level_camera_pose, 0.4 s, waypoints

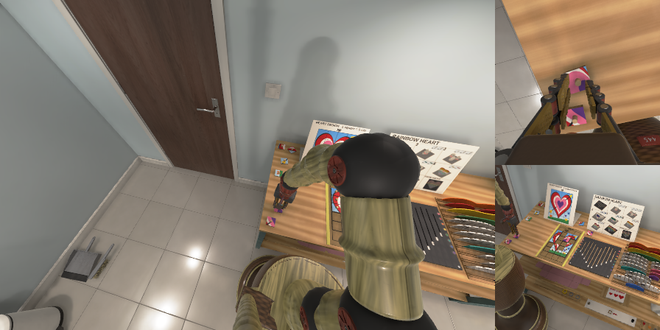R 175 862 320, 0 100 0, 90 0 -44, 27. Base. Camera 905, 0 83 56, 100 0 0
R544716330500600500590500456027 B500500500

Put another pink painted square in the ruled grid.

R544721330500600499590500456000
